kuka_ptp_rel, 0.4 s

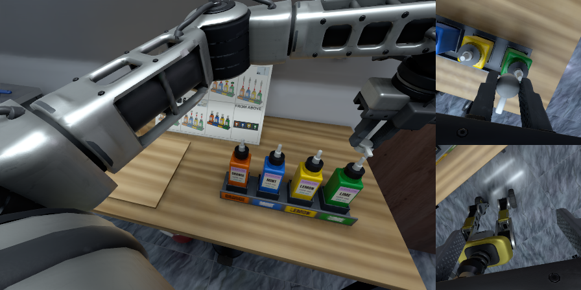R joints 149 47 -103 102 137 -112 59, 310 -211 444, 0 0 -100, 0 -100 0, 110. L joints 101 4 -88 70 -91 98 -85, 504 -11 233, 14 9 -99, 50 -87 -1, 26. Torso joints 484. Base. Head 37 42. Camera 107 50 473, 59 45 -67, 60 -80 0

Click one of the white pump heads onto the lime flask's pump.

L: PTP_REL {A1 0.00, A2 -3.48, A3 -0.19, A4 -5.36, A5 -0.29, A6 -0.26, A7 -1.89}
L: GRIP(15.4)
